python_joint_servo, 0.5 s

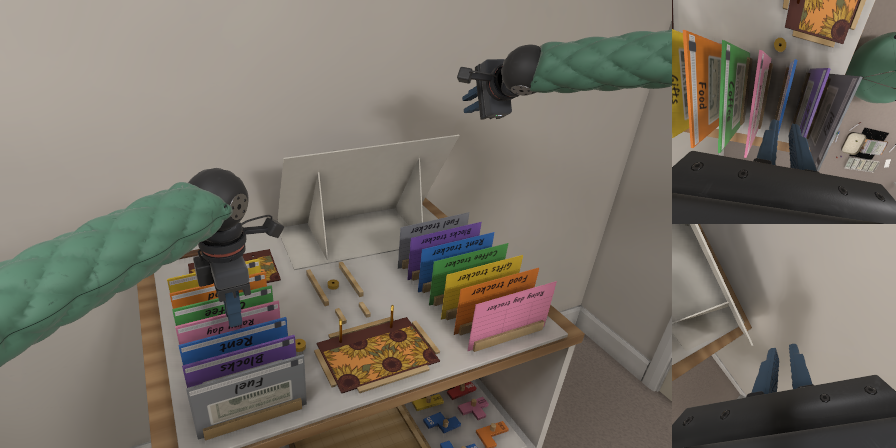R joints 133 35 -141 82 78 -34 -23, 1060 -353 355, 83 -6 -55, 54 -11 83, 16. L joints 109 48 -105 102 102 -87 -38, 786 253 163, 0 0 -100, -100 -1 0, 16. Torso joints 530. Base. Camera 151 321 702, 80 -31 -52, -37 -93 -1
right.servo_j([2.324, 0.613, -2.453, 1.430, 1.355, -0.592, -0.407])
right.gripper.move(0.016)
left.servo_j([1.910, 0.842, -1.837, 1.783, 1.781, -1.510, -0.656])
left.gripper.move(0.016)
torso.move(0.530)
base.move(0.000, 0.000, 0.000)

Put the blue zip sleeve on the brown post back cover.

right.servo_j([2.120, 0.682, -2.135, 1.481, 1.763, -1.160, -0.754])
left.servo_j([1.910, 0.842, -1.836, 1.785, 1.780, -1.510, -0.656])
